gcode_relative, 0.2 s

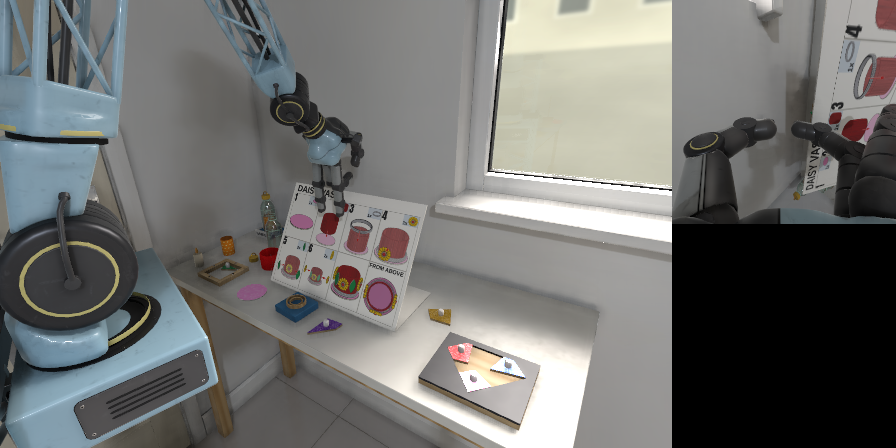R 676 217 1081, 68 16 -71, -69 -16 -70, 17, tips 0 -21 158, 30 124 158, 0 19 160, -30 124 157. Camera 102 -534 1326, 52 76 -38, 81 -58 -6

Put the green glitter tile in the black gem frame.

G91 G1 X-22.8 Y50.4 Z-6.2 A-0.1 B1.7 C3.2 S17.3
